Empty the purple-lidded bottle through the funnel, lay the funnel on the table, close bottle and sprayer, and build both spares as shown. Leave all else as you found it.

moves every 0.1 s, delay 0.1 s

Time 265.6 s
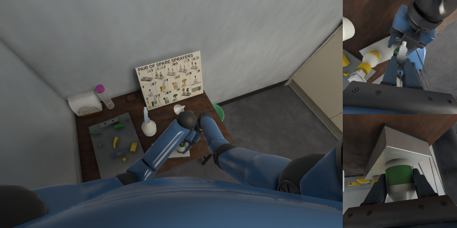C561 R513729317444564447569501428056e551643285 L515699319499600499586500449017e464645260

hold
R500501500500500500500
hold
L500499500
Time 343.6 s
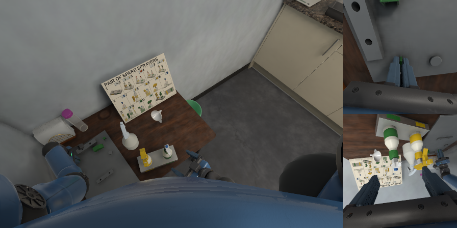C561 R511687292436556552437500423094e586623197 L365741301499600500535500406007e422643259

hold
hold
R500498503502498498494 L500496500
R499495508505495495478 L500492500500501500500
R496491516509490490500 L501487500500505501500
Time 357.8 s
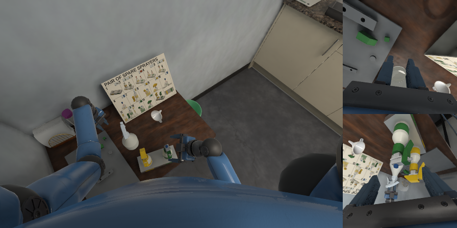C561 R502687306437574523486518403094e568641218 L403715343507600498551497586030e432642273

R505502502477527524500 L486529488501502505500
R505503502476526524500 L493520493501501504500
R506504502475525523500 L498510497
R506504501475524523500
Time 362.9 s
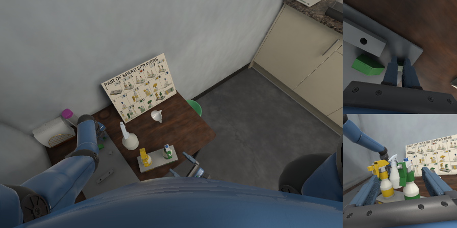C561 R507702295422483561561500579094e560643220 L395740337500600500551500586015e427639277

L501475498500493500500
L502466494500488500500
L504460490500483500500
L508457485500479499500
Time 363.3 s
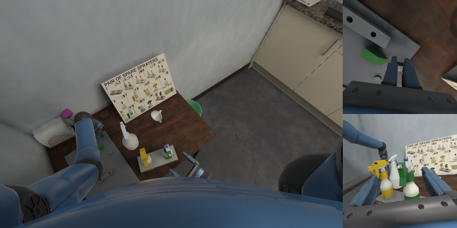C561 R507702295422483561561500579094e561643220 L396730336500600501541500591015e432643269

L512457480499477499500
L519458474499475500500
L526460469499474500500
L534464465499473499500
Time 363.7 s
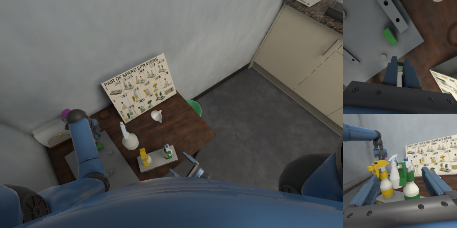C561 R507702295422483561561500579094e561643220 L401711327499600501508499600015e439647256

L542467464499472499500
L550472465499471500500
L555477468499471499500
L558483472500471499500
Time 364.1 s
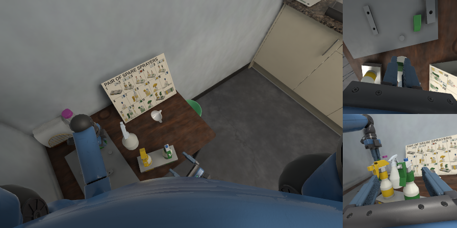C561 R507702295422483561562500579094e560643220 L419696313499600500467499594015e448649239

L559487476500472499500
L559490480500473499500
L558493484499473499500
L557496488499473498500
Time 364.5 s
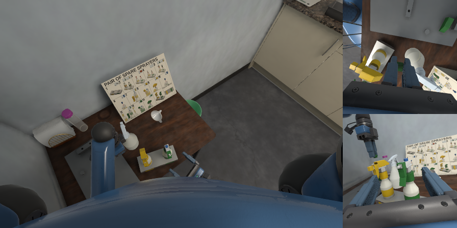C561 R507702295422483561562500579094e560643220 L448689301498600500428499569015e446647223

L557498491500473498500
L558499493500471499500
L560501495500469499500
L560503497500466499500
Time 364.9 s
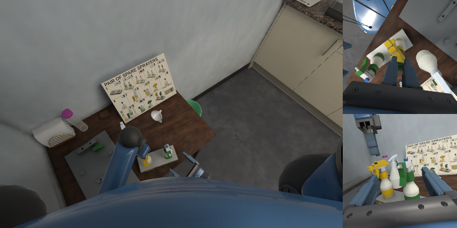C561 R507702295422483561562500579094e561643220 L469688298499600500408499539015e441648226

L558504499500464498500
L550505501500466498500
L539505502500469499500
L525504501499476499500
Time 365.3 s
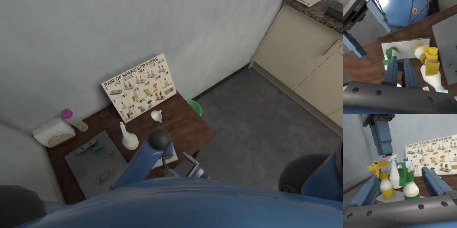C561 R507702295422483561562500579094e560643220 L495690297499600500401499483015e446649239

L513503501500485499500
L505502501500492499500
L501501500
hold
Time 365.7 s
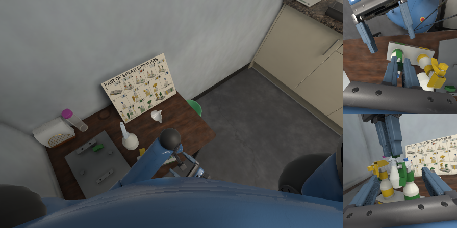C561 R507702295422483561562500579094e560643220 L500691298500600500407500464015e447649241

hold
L501500500
hold
L501501499501501500500
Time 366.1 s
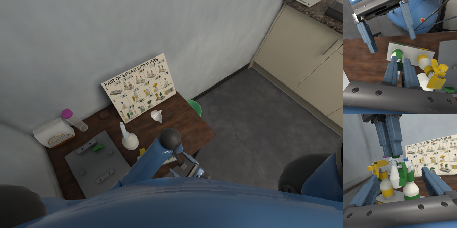C561 R507702295422483561561500579094e560643220 L501691298500600500407500463015e447649241

L500503499
L500504499
L500505499500501501500
L501507499
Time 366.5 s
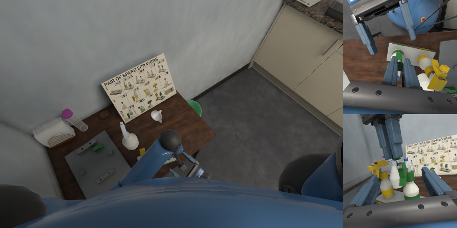C561 R507702295422483561561500579094e560643220 L501693298500600500407500464015e447649240

L501508500
L500509500
L500509500
L500508499
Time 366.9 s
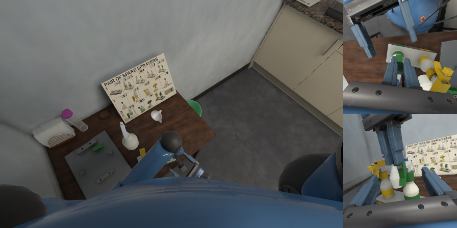C561 R507702295422483561561500579094e560643220 L501697297499600500406499465015e447649240

L500507500
L500506500
L500504500
hold
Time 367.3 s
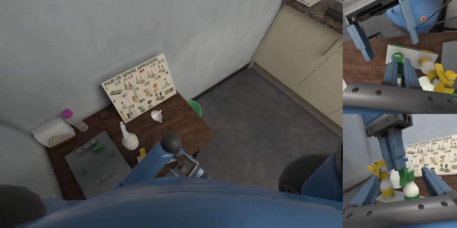C561 R507702295422483561561500579094e560643220 L501700297499600500406500465015e447649240

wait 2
L499499500
L499498500
L500498500
hold
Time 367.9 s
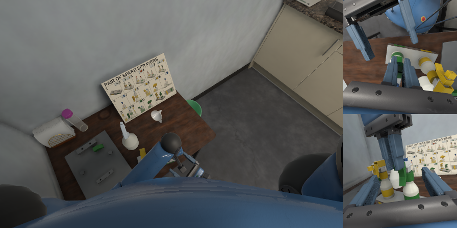C561 R507702295422483561561500579094e560643220 L501699297499600500406500465015e446649239

hold
L500499500
hold
L500499500
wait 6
L500500500
L500501500500500500514
L500500500500500500511
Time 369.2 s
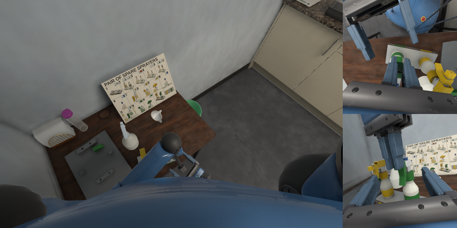C561 R507702295422483561561500579094e560643220 L501699297499600500406500465015e446649240

hold
hold
hold
hold
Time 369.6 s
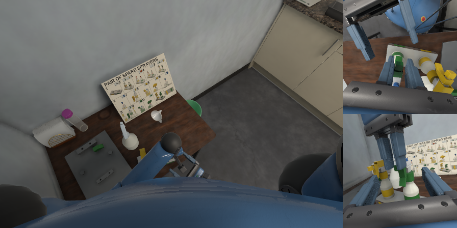C561 R507702295422483561561500579094e560643220 L501699297499600500406500465026e446649240

hold
L500497500
L500493500
L496487501500503499500
L489482503501506499504
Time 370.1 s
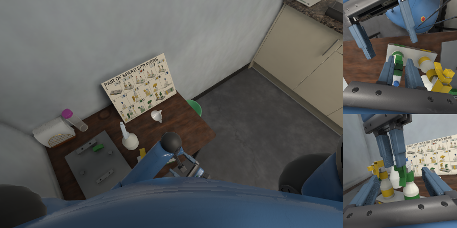C561 R507702295422483561561500579094e560643220 L501697297500600500406500465026e447649240

L477482506502510500500
L465484509503514499509
L453489512503516499500
L445495514503517500512
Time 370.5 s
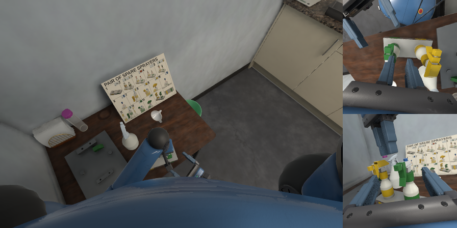C561 R507702295422483561561500579094e560643220 L486689301502600504401503485035e443649233

L444499515503516500500
L445500515503515500500
L446502514503514501500
L446504513502513501500
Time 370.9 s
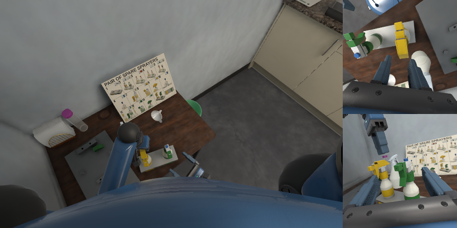C561 R507702295422483561561500579094e561643220 L464689307505600507400504506038e444648227

L445506513502514501500
L443507514502515502500
L441509513501515503500
L439512513500516503500
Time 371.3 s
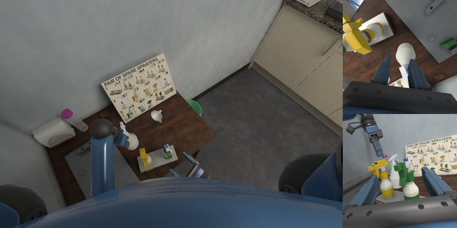C561 R507702295422483561561500579094e560643220 L440691312506599508404503528038e448648229

L438516513499517503500
L439520513499518503500
L441526511498519504500
L445531510498519504500
